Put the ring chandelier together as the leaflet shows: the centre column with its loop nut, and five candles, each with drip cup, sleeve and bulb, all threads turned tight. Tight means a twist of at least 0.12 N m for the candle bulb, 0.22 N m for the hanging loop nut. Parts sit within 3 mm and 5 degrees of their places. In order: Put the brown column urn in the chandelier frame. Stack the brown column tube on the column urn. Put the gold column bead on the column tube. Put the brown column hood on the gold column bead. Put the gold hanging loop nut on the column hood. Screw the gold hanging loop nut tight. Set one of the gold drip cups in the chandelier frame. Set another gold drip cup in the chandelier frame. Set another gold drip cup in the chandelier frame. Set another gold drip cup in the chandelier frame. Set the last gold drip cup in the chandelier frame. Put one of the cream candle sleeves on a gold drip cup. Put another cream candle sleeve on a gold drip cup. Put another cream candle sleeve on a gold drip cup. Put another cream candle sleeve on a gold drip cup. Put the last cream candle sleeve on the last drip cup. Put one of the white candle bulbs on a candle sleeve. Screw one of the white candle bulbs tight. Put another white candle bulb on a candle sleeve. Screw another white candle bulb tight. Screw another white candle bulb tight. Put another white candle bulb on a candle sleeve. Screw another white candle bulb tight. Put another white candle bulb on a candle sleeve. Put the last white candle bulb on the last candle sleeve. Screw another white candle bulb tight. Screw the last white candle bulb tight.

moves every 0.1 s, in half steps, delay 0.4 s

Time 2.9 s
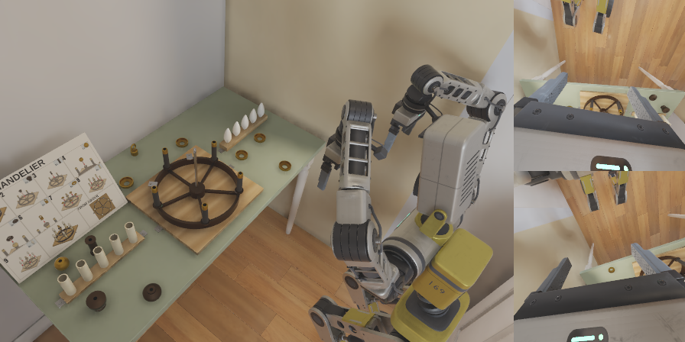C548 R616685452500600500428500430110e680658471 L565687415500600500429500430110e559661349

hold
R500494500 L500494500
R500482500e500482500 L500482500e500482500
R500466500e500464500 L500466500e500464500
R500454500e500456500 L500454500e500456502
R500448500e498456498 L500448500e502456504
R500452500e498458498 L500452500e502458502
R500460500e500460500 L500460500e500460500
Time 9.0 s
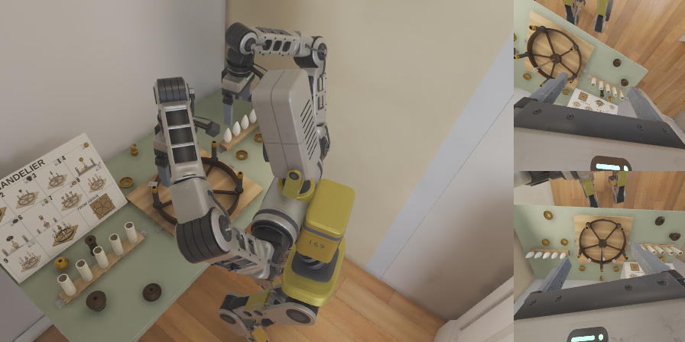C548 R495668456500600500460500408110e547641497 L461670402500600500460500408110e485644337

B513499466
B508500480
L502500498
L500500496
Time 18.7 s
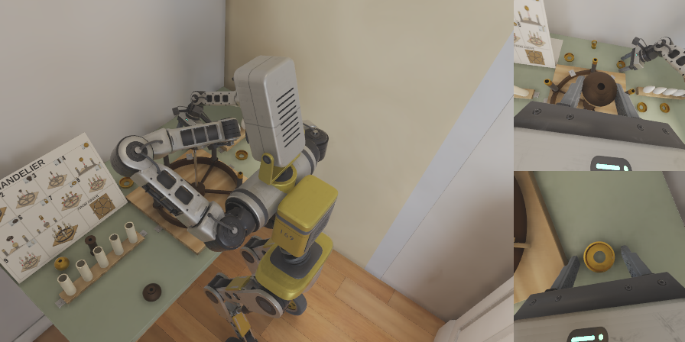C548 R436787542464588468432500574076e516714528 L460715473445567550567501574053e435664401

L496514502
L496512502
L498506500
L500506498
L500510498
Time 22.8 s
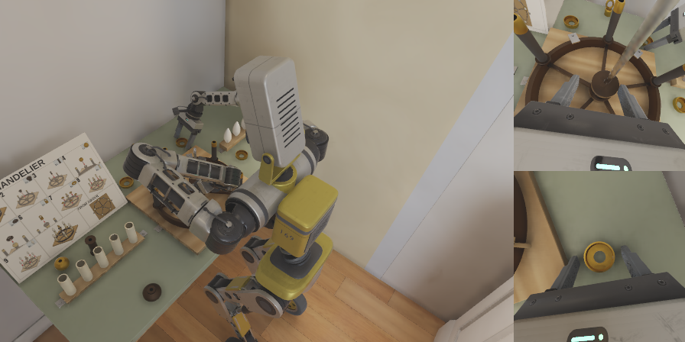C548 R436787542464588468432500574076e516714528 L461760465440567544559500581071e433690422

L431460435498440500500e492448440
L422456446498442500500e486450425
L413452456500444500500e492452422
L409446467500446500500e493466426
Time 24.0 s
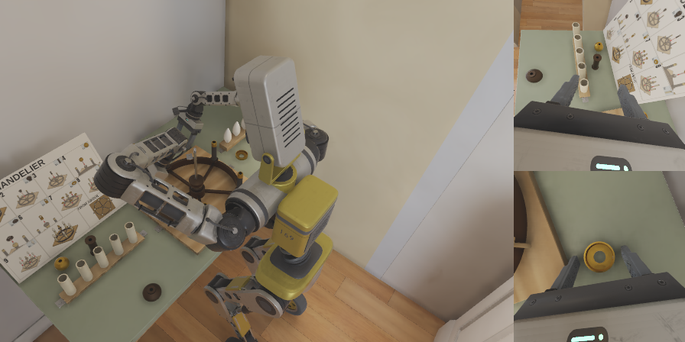C548 R436787542464588468432500574076e516714528 L413734429441567456440500580071e429668390

L446576446500462502500
L448576448500462502500
L450576450500466500500
L459574457500472500500
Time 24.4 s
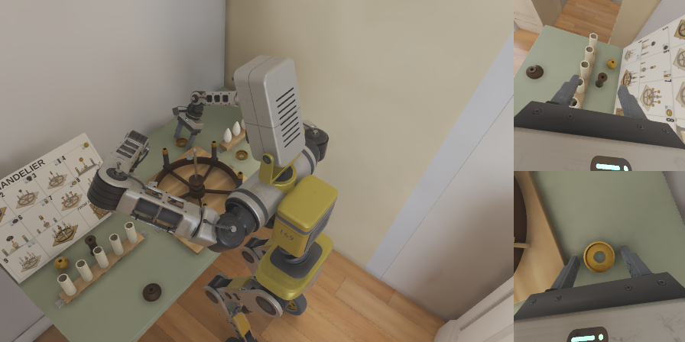C548 R436787542464588468432500574076e516714528 L396741417462567437415500552071e424676385

L476560476500482502500
L492542495
R500500500 L500522502
L500508502500502500500
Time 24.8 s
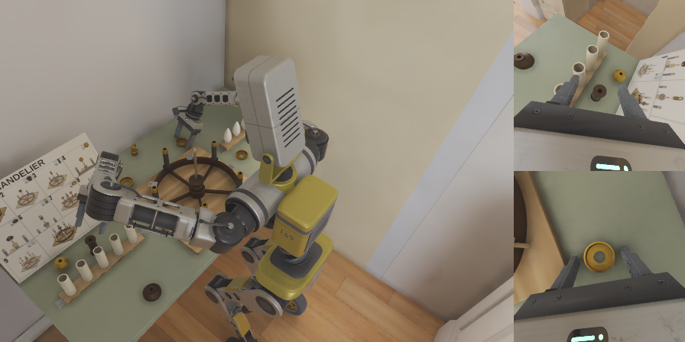C548 R436787542464588468432500574076e516714528 L385758405481567428403501526071e420688385

L500502500
hold
hold
hold
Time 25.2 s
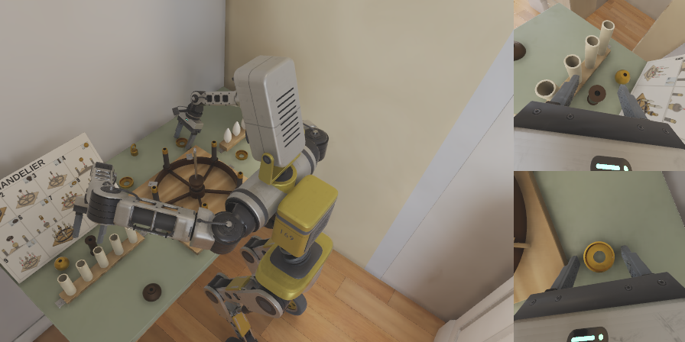C548 R436787542464588468432500574076e516714528 L383766403484567427402500521071e418694386

L500518500500500500484
L500540502
L500554502e495544508
L500556502e496546502
L498548500
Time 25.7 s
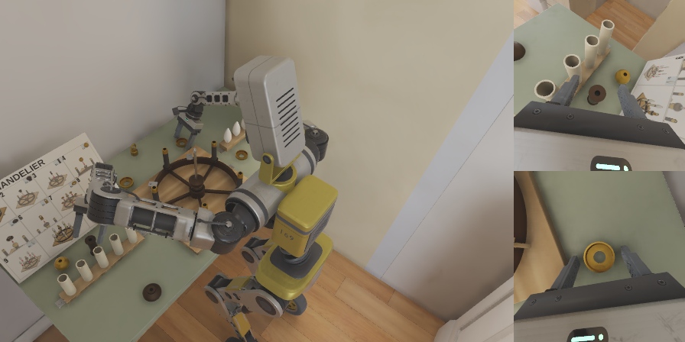C548 R436787542464588468432500574076e515714528 L383766403484567427402500521071e418694386

L498532500
L500516500
hold
hold
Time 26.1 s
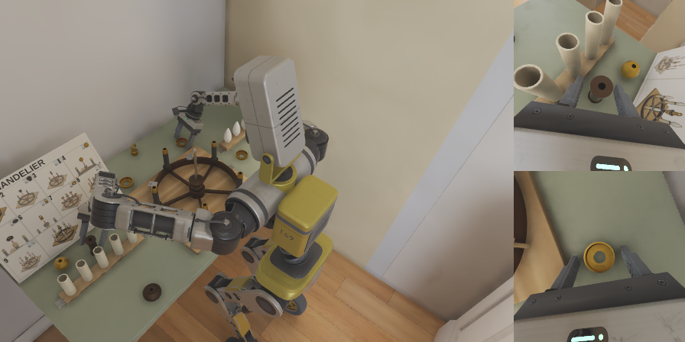C548 R436787542464588468432500574076e515714528 L383778403484567427402500521055e418702388

hold
L500500500500500500460
L500500500500500500460
L500500500500500500460
L500500500500500500490
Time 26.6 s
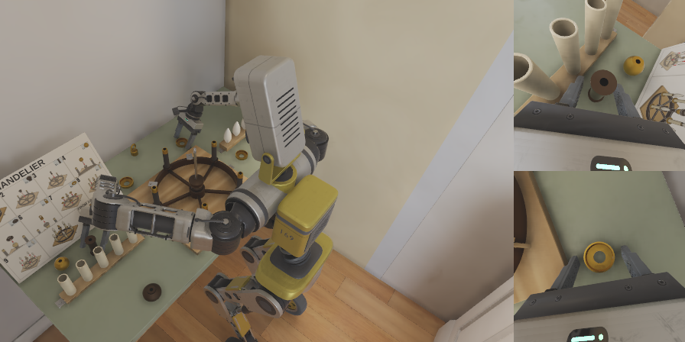C548 R436787542464588468432500574076e515714528 L383781403484567427402500521055e418705389

L500486502500502500490
L500458502500506500490
L513438517502520500500
L535434542500540500500
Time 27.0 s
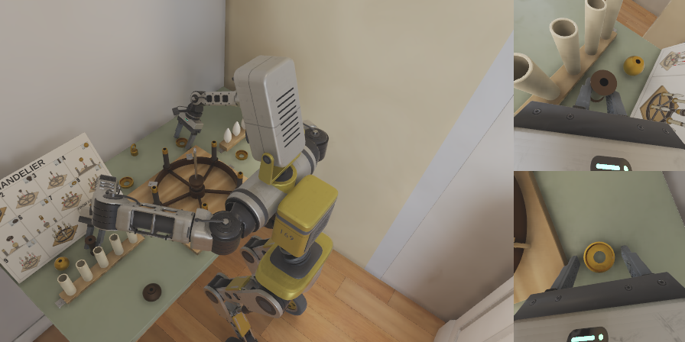C548 R436787542464588468432500574076e515714528 L383781403484567427402500521025e418705389

L550436558498552500500
L555436566498554500500
L555436566500554500500
L557438566500554498500e517448515
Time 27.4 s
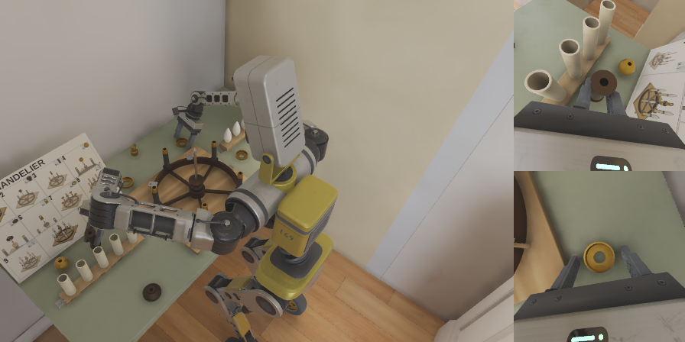C548 R436787542464588468432500574076e515714528 L385772406476567430405500533025e418699386

L557438568500554498500
L557438570500554500500
L559438570500554500500
L559438570500554500500
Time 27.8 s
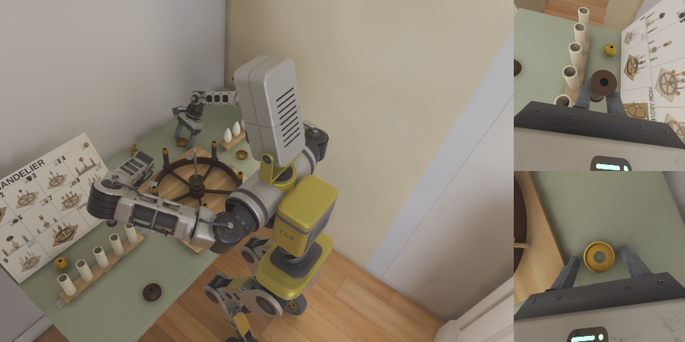C548 R436787542464588468432500574076e515714528 L397757421449567446427499569025e420688387

L559438572500554500500
L561438572500556500500e525456510
L563438570500556500500e527456508
L565438569500554500500e524462504
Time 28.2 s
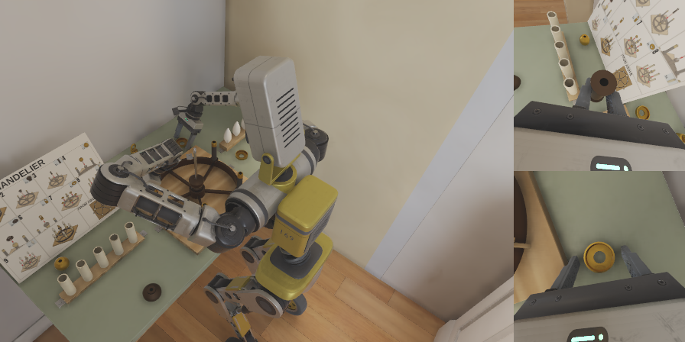C548 R436787542464588468432500573076e515714528 L410743436431567472462500593025e424678390

L569440567500554500500
L575442565500554500500
L582444558500552500500
L588448550500548500500
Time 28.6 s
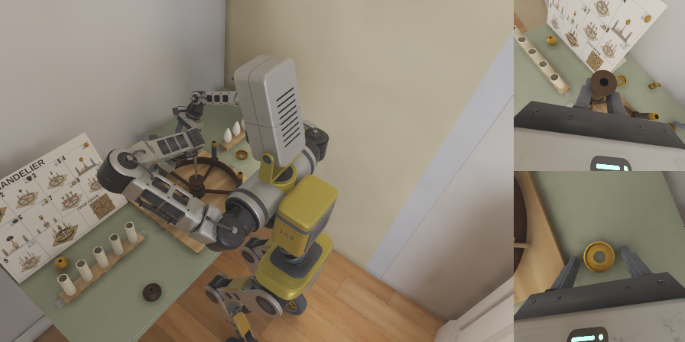C548 R436787542464588468432500574076e515714528 L424730452425567503504500600025e429668393

L592454545502546500500e523476508
L591458541502544498500e523478508
L570476529500534498500
L535504513500516500500
